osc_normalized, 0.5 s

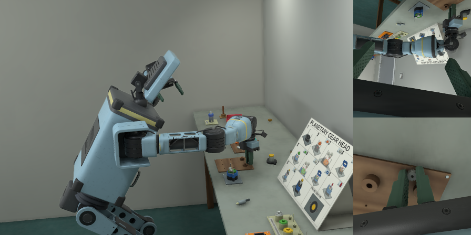R 648 -89 819, 1 1 -100, 26 -97 -1, 13. L 325 152 1153, 29 -73 -62, 95 29 11, 110. Base. Camera -54 -1865 1645, 18 94 -29, 97 -22 -8

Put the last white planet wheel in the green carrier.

[-0.126, -0.128, 0.306, -0.001, 0.012, -0.179, 1.00, 0.000, 0.000, 0.000, 0.000, 0.000, 0.000, -1.00, 0.000, 0.000, 0.000]
